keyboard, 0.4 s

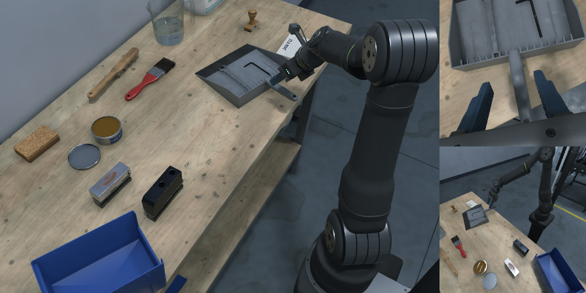R 187 879 987, -38 83 40, 73 0 68, 57. Camera 1883, 0 77 63, 100 0 0

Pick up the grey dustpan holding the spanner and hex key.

> d2 f12 w2 e1 z13
